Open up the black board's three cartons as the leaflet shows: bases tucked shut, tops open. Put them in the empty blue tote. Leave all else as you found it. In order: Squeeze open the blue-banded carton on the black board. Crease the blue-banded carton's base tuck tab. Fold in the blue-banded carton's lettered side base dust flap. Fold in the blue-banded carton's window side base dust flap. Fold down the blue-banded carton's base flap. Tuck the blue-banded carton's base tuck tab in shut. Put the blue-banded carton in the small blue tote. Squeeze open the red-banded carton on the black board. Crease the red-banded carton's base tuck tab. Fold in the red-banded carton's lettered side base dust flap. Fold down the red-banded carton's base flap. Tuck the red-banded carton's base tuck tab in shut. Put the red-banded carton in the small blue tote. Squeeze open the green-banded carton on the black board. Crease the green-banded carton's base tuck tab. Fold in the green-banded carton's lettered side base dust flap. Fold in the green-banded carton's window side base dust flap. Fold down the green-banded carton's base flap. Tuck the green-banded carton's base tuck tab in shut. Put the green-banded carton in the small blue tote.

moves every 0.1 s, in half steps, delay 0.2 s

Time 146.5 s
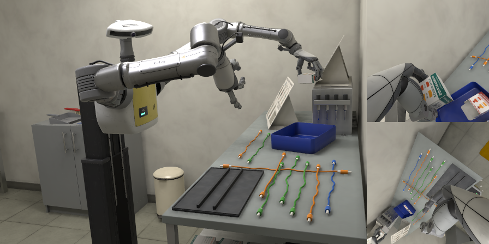C512 R542533561542505590508599491063t515528634i525564635m505650623r489565631e434528531 L648561731506600495421507561063t512490634i527411635m508411635r489454560e543496768

L498600504497500501500t495482498e523564517
L496604503t495482498
L496606503t495482498
L497606501t495482498
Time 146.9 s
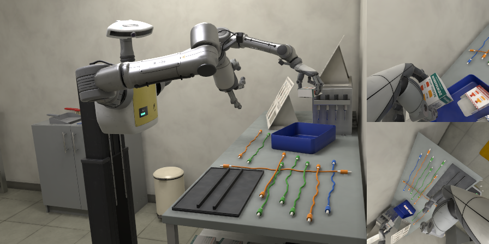C512 R542533561543505590507599491063t515528634i525564635m505650623r489565631e434528531 L649580732505600495421507562063t512490634i527411635m508411635r489454560e546507774

L499604502498500499500t495482498e526560484
L498600504t495482498e524560484
L498594504t495482498e521562486
L498582504500498500500t495482498e520562488
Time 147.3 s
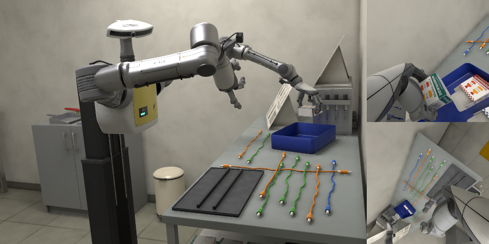C512 R542533561543505590508599491063t515528634i525564635m505650623r489565631e434528531 L649603732504600495422507562063t512490634i527411635m508411635r489454560e551519773

L496574503t495482498e519558485
L498564504498500499500t495482498e515554485
L498554504t496482498e511550488
L500544504t496482498e507546490
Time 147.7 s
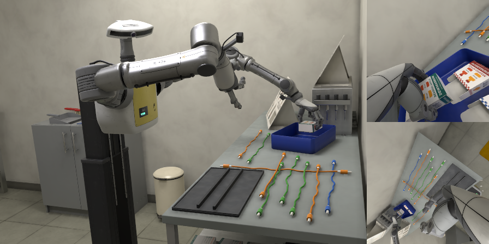C512 R542533561543505590507599491063t515528634i525564635m505650623r489565631e434528531 L649623732504600494421506561063t512490634i527411635m508411635r489454560e554531771

L502536505t496482498
L502526505t496482498
L500516504t496482498
Lt496482498
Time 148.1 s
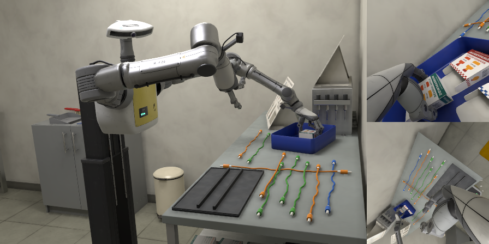C512 R542533561543505590508599491063t515528634i525564635m505650623r489565631e434528531 L650633733504600494421507561063t512490634i527411635m508411635r489454560e556540770

L497500501t496482498
Lt496482498
Lt496482498
Lt496483498
Lt498492500i499503500m500504500
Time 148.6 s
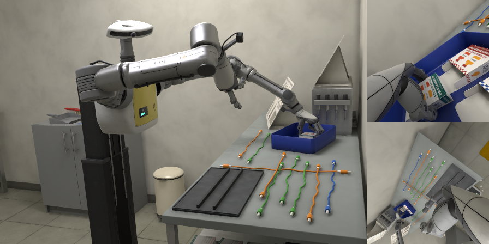C512 R542533561542505590508599491063t515528634i525564635m505650623r489565631e434528531 L650636734504600494421507561063t512490634i527411635m508411635r489454560e556542770

Lt500501500i500499500m500500501
Lm500499500
Li500499500
Lt500501500i500499500m500499499
Li500498500m500498500
Lt499504500i500495500m500495500r500501501
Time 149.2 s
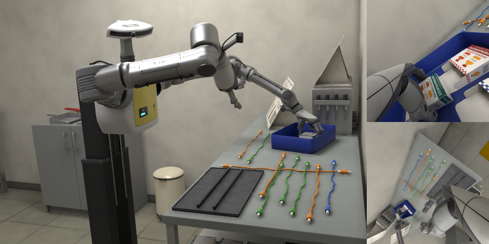C512 R542533561542505590508599491063t515528634i525564635m505650623r489565631e434528531 L650636734504600494421507561066t512492634i527410635m508409635r489454560e556542770

Lt500503500i499495500m499496500r500502505
Lt500501500i499497500r500503507
Lt500499500r500501508
L497492501m499500500r500500506
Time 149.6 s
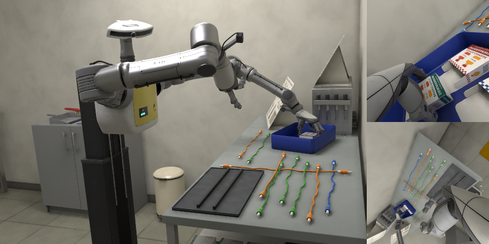C512 R542533561542505590508599491063t515528634i525564635m505650623r489565631e434528531 L650636734504600494421507561074t511495634i527405636m508405635r489455562e556542770

L497486501
L497474501r500500502
L497460501
L496448500
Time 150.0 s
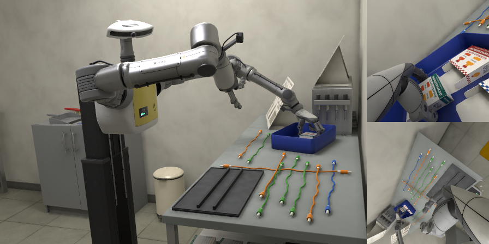C512 R542533561542505590508599491063t515528634i525564635m505650623r489565631e434528531 L650635734504600494421507561073t511494634i526405636m507405635r489456570e556542770

L493440501
L486432504e494450503
L481420506e485440510
L477412508e479440518
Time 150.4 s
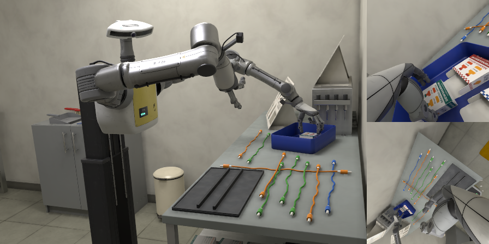C512 R542533561542505590508599491063t515528634i525564635m505650623r489565631e434528531 L650625734504600494421507561073t511494634i526405636m507405635r489456571e554534773

L472408510e474438520
L472410510e472442519
L473414508e473450517
L478430507e478466516
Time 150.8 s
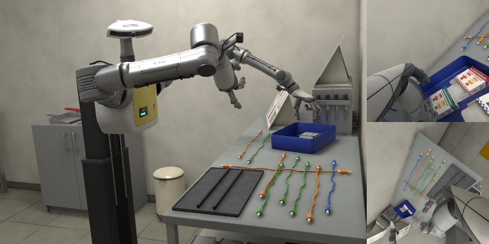C512 R542533561542505590508599491063t515528634i525564635m505650623r489565631e434528531 L645607736505600494421508561073t511494634i526405636m507405635r489456571e549519777

L486452506e485486515
L491472504e494500511
Le501506503
hold
